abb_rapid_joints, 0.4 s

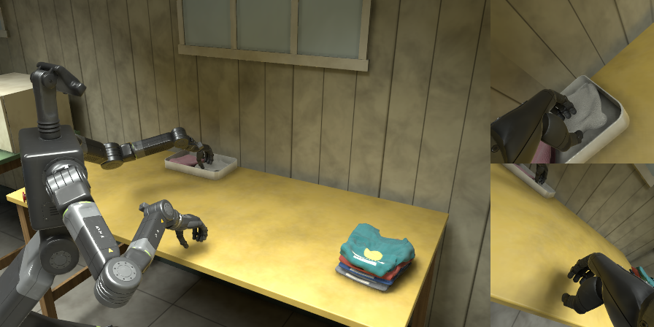R joints 19 63 -36 137 32 -57 38, 381 -192 48, 15 8 -98, 89 42 17, 30, tips 15 24 125, 21 69 126, 4 69 125, -12 70 121, -27 72 109. L joints 51 35 -32 70 17 -64 42, 671 397 50, 18 8 -98, -89 -42 -19, 33, tips 15 -23 124, 21 -71 125, 4 -70 125, -12 -72 121, -28 -74 109. Torso joints 267. Base. Camera -31 -1491 905, 40 83 -39, 90 -44 -2
T_ROB_R: MoveAbsJ [19.0,62.8,-36.1,136.9,32.1,-57.5,38.1], vmax, fine, tool0;
T_ROB_R: g_MoveTo 30.2;
T_ROB_R: Set_thumb [15.0,24.1,124.7];
T_ROB_R: Set_index [21.2,69.5,125.6];
T_ROB_R: Set_middle [4.3,69.1,124.9];
T_ROB_R: Set_ring [-12.2,69.7,121.3];
T_ROB_R: Set_little [-27.5,72.0,109.4];
T_ROB_L: MoveAbsJ [51.3,35.0,-32.3,69.9,16.9,-63.8,42.0], vmax, fine, tool0;
T_ROB_L: g_MoveTo 32.8;
T_ROB_L: Set_thumb [15.3,-22.8,124.4];
T_ROB_L: Set_index [21.0,-70.9,125.0];
T_ROB_L: Set_middle [3.7,-70.3,125.3];
T_ROB_L: Set_ring [-12.3,-71.5,121.5];
T_ROB_L: Set_little [-27.6,-73.9,109.4];
Set_torso [266.9];
Set_base [0.0,0.0,0.0];

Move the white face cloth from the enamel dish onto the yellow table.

T_ROB_R: g_MoveTo 29.9;
T_ROB_R: Set_thumb [15.4,24.6,124.0];
T_ROB_R: Set_index [21.2,69.4,125.7];
T_ROB_R: Set_middle [4.2,68.8,124.9];
T_ROB_R: Set_ring [-12.3,69.6,121.3];
T_ROB_R: Set_little [-27.4,71.3,109.4];
T_ROB_L: MoveAbsJ [50.4,34.4,-32.5,68.8,16.1,-62.2,42.5], vmax, fine, tool0;
T_ROB_L: g_MoveTo 33.3;
T_ROB_L: Set_thumb [15.4,-22.5,124.4];
T_ROB_L: Set_index [21.0,-71.1,125.0];
T_ROB_L: Set_middle [3.8,-70.3,125.0];
T_ROB_L: Set_little [-27.5,-73.7,109.4];
Set_base [-0.1,0.0,0.0];
